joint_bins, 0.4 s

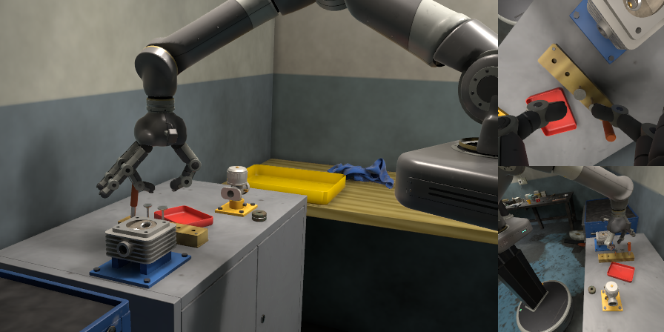R joints -1 56 35 75 -53 69 -44, 678 248 111, 0 0 -100, 39 92 0, 33, tips 0 -32 157, 30 125 157, 0 25 160, -30 124 157. Torso joints 887. Camera -292 917 436, 70 -68 -22, -69 -72 2

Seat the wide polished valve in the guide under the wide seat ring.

128 129 127 128 128 127 129 49 128 130 128 128 128 128 128 129 128 128 128 128 128
